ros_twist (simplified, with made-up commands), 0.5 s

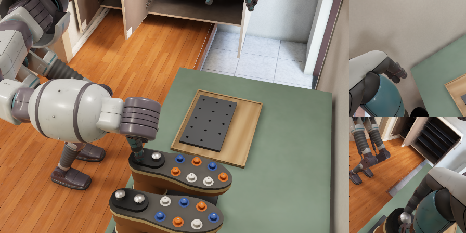R 626 -609 196, 0 -1 -100, -26 97 -1, 9, tips 20 36 153, 24 74 155, 9 55 87. L 760 -24 346, 0 0 -100, -100 0 0, 119, tips 22 14 152, 30 -130 154, 6 -130 154. Base. Camera 921 -1332 1052, -19 70 -69, 97 26 0

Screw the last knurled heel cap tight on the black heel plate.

right_twist: {linear: {x: 0.002, y: -0.006, z: 0.002}, angular: {x: 0.02, y: 0.00, z: -1.94}}
right_gripper: {position: 0.000}
right_thumb: {thumb_x: 0.002, thumb_y: 0.008, thumb_z: -0.002}
right_index: {index_x: 0.003, index_y: -0.011, index_z: -0.005}
right_middle: {middle_x: 0.000, middle_y: 0.001, middle_z: -0.008}
left_twist: {linear: {x: 0.000, y: 0.000, z: 0.000}, angular: {x: 0.00, y: 0.00, z: 0.00}}
left_gripper: {position: 0.119}
left_thumb: {thumb_x: 0.000, thumb_y: 0.000, thumb_z: 0.000}
left_index: {index_x: 0.000, index_y: 0.000, index_z: 0.000}
left_middle: {middle_x: 0.000, middle_y: 0.000, middle_z: 0.000}
cmd_vel: {linear: {x: 0.000, y: 0.000}, angular: {z: 0.000}}
